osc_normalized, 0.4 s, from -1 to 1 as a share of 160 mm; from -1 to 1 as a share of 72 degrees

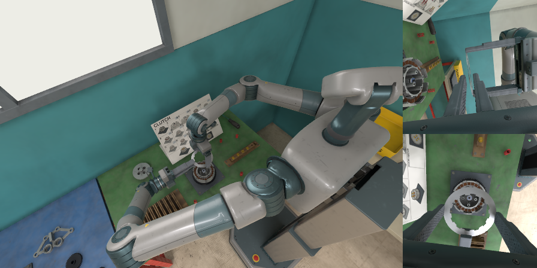R 426 245 236, -1 1 -100, -100 5 1, 109. L 430 304 226, -4 -100 0, 0 0 100, 16. Base. Camera -1 473 1065, 53 -30 -80, -57 -82 -8

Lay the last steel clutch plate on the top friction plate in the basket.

[0.003, 0.000, -0.058, 0.000, -0.003, -0.010, -0.55, -0.008, 0.438, -0.010, 0.094, -0.002, 0.000, 0.76, 0.000, 0.000, 0.000]
